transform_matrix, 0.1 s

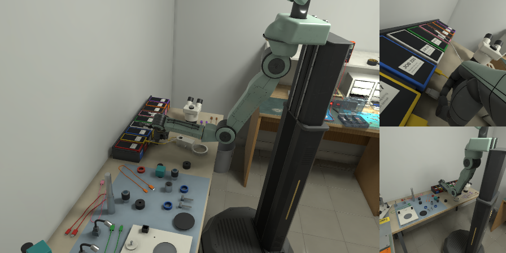R 568 -278 779, 12 -6 -99, -32 -95 2, 0, tips 22 46 129, 25 63 131, 8 53 80, -13 51 71. Base. Camera 572 1127 1745, -11 -85 -52, -99 9 6
matrix: 0.939 -0.323 0.119 0.568 -0.318 -0.946 -0.062 -0.278 0.133 0.020 -0.991 0.779; gripper: 0.000; thumb: 0.022 0.046 0.129; index: 0.025 0.063 0.131; middle: 0.008 0.053 0.080; ring: -0.013 0.051 0.071
base: 0.000 0.000 0.000

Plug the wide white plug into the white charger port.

matrix: 0.939 -0.323 0.120 0.572 -0.318 -0.946 -0.062 -0.279 0.134 0.020 -0.991 0.780; thumb: 0.023 0.050 0.127; index: 0.026 0.060 0.130
